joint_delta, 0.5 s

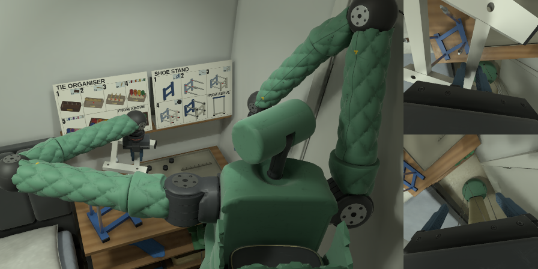R joints 166 -1 -147 139 -14 29 -135, 443 -14 581, 0 0 -100, 0 -100 0, 110. L joints 76 81 -87 127 80 -82 50, 571 443 390, 4 1 -100, 5 -100 -1, 23. Torso joints 934. Base. Camera -689 285 1579, 77 -7 -64, -3 -100 7

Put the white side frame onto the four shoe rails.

R499500499499499500499500 L473610503500521531050477 B500500500
